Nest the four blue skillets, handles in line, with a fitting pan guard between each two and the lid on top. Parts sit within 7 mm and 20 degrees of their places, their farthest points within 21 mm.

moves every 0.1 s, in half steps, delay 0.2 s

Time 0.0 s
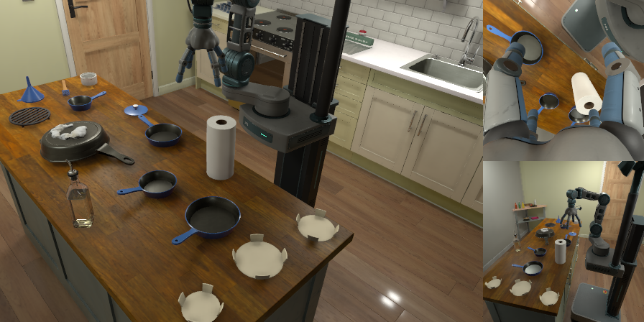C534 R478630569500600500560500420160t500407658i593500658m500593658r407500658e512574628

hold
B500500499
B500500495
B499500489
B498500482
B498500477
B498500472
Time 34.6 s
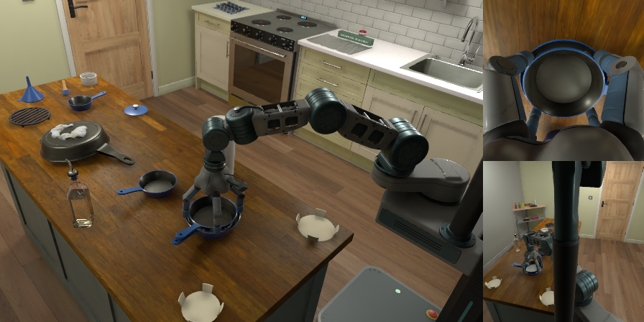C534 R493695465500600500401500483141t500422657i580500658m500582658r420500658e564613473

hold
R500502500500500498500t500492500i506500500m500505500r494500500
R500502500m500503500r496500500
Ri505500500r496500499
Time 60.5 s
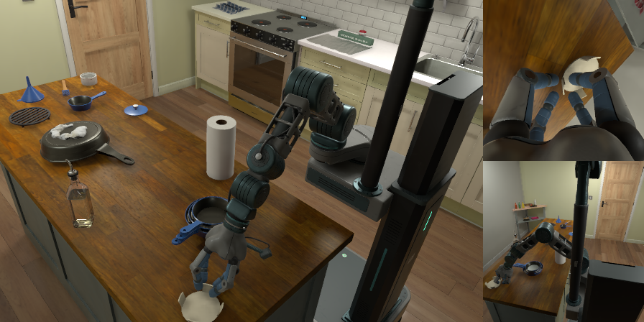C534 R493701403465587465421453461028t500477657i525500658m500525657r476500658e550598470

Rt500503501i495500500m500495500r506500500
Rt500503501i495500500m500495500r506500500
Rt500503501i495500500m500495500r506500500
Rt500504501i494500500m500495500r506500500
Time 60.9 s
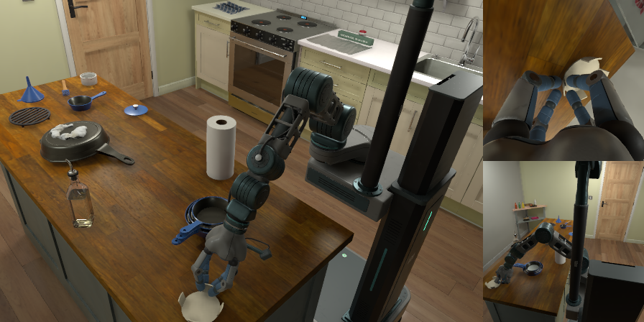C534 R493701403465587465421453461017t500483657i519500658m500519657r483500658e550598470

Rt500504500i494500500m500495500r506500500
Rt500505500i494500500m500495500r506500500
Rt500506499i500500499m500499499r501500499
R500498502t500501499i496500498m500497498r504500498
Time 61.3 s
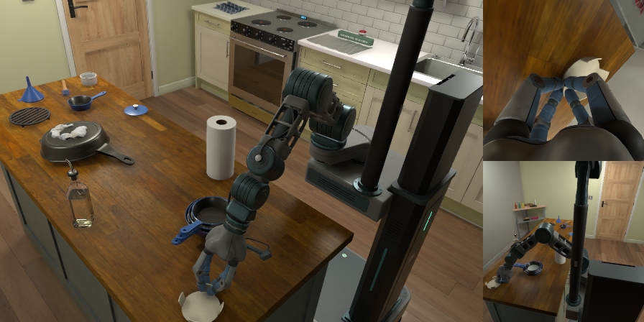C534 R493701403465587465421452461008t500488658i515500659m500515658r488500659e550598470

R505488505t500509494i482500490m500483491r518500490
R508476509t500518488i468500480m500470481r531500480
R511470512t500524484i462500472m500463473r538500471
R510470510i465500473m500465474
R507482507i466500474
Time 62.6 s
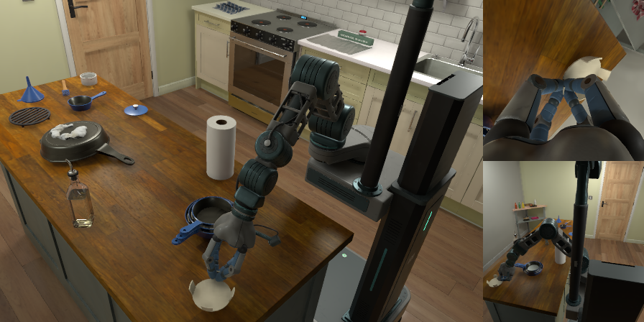C534 R502693408467588465423454455003t500490656i511500657m500511657r490500658e556590476

R601462538516474497500
R603460539515474495500
R603462539515474495500
R597466538514476497500
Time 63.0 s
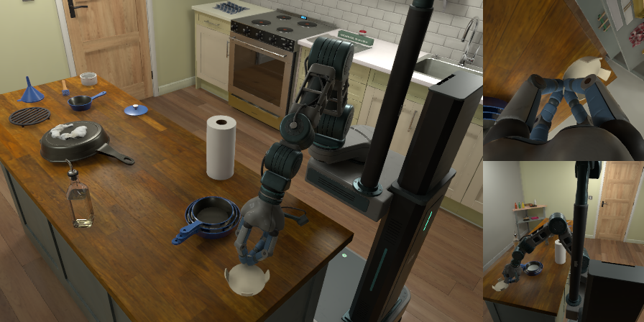C534 R523685416475592469432461438003t500490656i511500657m500511656r490500658e567580486

R588470532514478497500
R564478524509484496500
R538486515507490497500i467499475m499467475r537499470
R518494507
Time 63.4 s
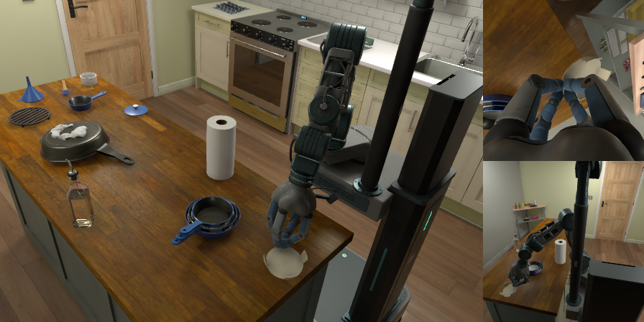C534 R541679423481594473442467425003t500490656i511500657m500511656r490500658e575575495

hold
R502498500
hold
B501500500
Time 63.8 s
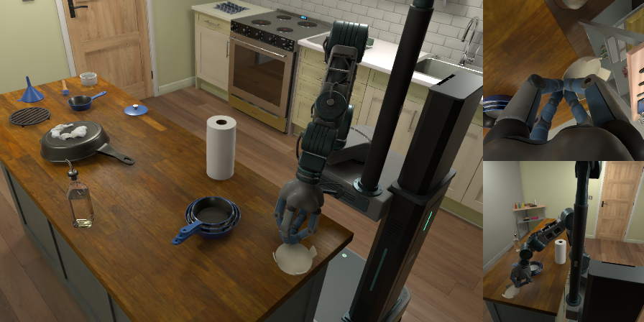C534 R543678424482595475444469423003t500490656i511500657m500511656r490500658e576575496

B506500500
B516500500
B528500500
B539500500
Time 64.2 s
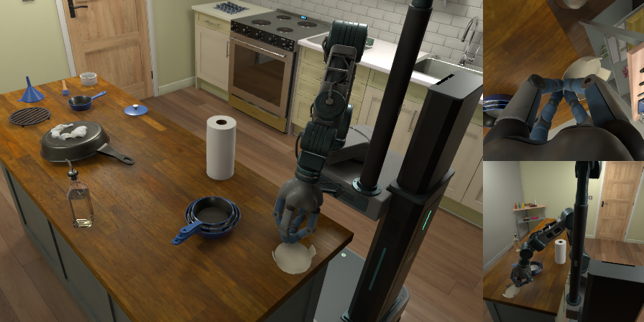C534 R541678426482595475444470423003t500490656i511500657m500511656r490500658e574575498

B548500499
B555500499
B560500499
Ri467499475m499467475r537499470 B562500500
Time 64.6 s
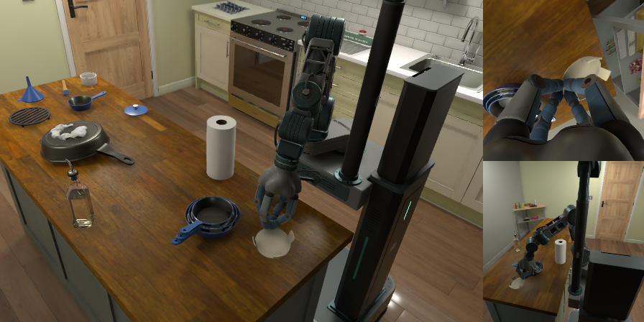C534 R526678441482595475443470423003t500490656i511500657m500511656r490500658e559575513

Ri467499475m499467475r537499469 B562500500
R500500500i467499475m499467475r537499469 B561500499
Ri467499475m499467475r537499469 B557500499
Ri467499476m499467476r537499470 B551500499
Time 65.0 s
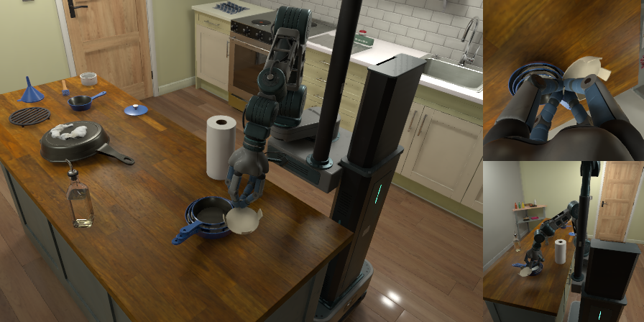C534 R507678461482595475443470423003t500490656i511500657m500511656r490500657e540575533

Ri467499475m499467475r537499469 B543500500
Ri467499475m498467475r537499469 B533500500
Ri467499475m498467475r537499469 B522500500
Ri467499475m498467475r537499469 B510500500
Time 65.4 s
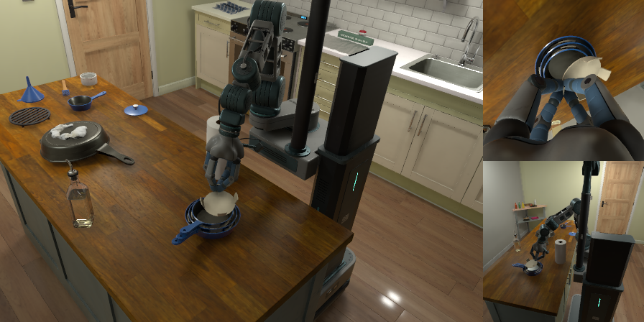C534 R493678476483595475443469424003t500490656i511500657m500511656r490500657e526575547

Ri467498475m498467475r537499469
Ri467498475m498467475r537498469
Rt499522485i467498475m498467475r537498469
Rt499522485i467498475m498467475r537498469
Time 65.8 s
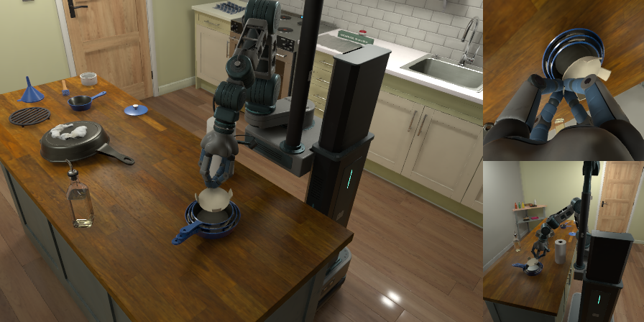C534 R491678477482595475443470424003t500490656i511500657m500511656r490500657e525575549

Rt499522485i467498475m498467475r537498469
Rt499522485i467498475m498467475r537498469
Rt499522485i467498475m498467475r538498469
Rt499522485i467498475m498467475r538498469
Ri467498476m498467476r538498469
Ri467498476m498467476r538498469
R500500500502500502500i467498476m498467476r538498469
R502502500507502507500t499522486i467498476m498467476r538498469
R502508498512502512500t499522486i467498476m498467476r538498469
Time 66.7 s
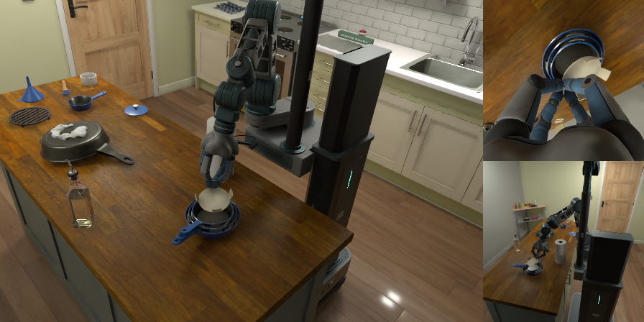C534 R491678478482595475443470424003t500490656i511500657m500512657r490500657e525575549

R502520498514502511500i467498476m498467476r538498469
R502530498512502508500i467498476m498467476r538498469
R500530498505502505500i467498476m498467476r538498469
R500526500i467498476m498467476r538498469
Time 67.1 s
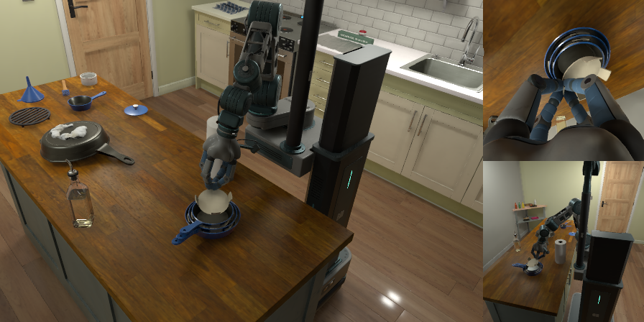C534 R491681477475596484444473422003t500490656i511500657m500512657r490500657e527576541

R500526502i468498476m498467476r538498469
R500526502t499522485i468498476m498467475r538498468
R500524500t499522485i468498476m498467475r538498468
R500518502t499522485i468498476m498467475r538498468
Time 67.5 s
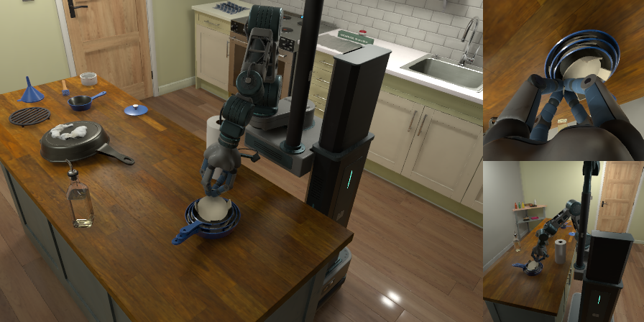C534 R491687477474595485444473422003t500490656i511500657m500512657r490500657e526578537

R500510502t499522485i468498476m498468475r538498468
Rt499522485i468498476m498468475r538498468
Rt499522485i468498476m498468476r538498468
Rt499522485i468498476m498468476r538498468
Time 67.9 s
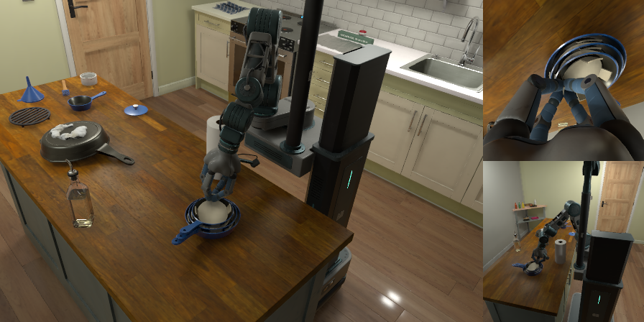C534 R491690477474595485444473422002t500490656i511500657m500511656r490500657e525579536

Rt499515491i478498486m498478486r527498481
R500498500t500504498i495500497m500495497r507500496
R500496500t500498500i502500500m500502500r498500500
R500494498t500497500i503500500m500503500r497500500
R500490498t500494500i506500500m500506500r492500500
R502486502t500489500i510500500m500510500r488500499
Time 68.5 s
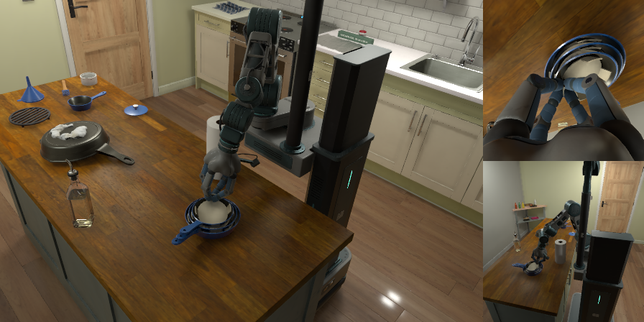C534 R491690477474595485444473422008t500487656i514500657m500514657r488500658e525578536

R505476505t500488501i511500500m500512500r487500499
R505456507t500494501i505500501m500505501r494500500
R500446512500504500500t500493500i508500500m500507500r492500500
R482460524500510498500t500483500i518500500m500517500r483500500
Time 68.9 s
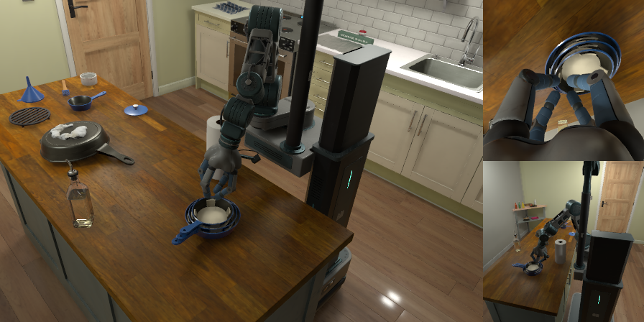C534 R492684478474595485444473422030t500476657i523500657m500524657r476500657e527577541

R460480536499516494500t500474500i529500500m500528500r472500500
R433492554498522492500t500466500i536500500m500536500r465500500
R416498569498528492500t500469500i533500500m500533500r467500500
R409500577498532490500t500479500
